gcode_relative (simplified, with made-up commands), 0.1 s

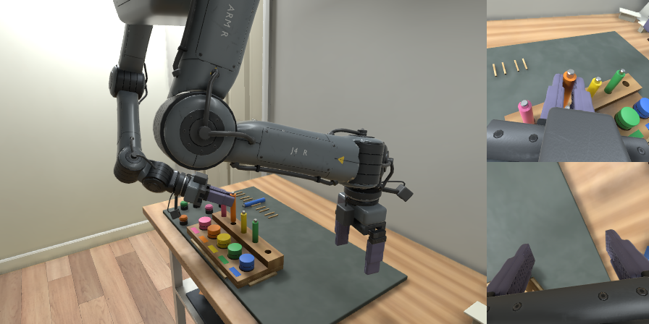R 245 -294 125, 2 0 -100, -26 -97 0, 94. L 144 66 130, 81 -47 -34, -50 -86 0, 15. Base. Camera -260 -663 527, 50 80 -32, 85 -53 -1

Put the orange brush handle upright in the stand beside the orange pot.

T2 G91 G1 X0.1 Y0.2 Z-2.7 A0.0 B0.0 C0.0 S0.0
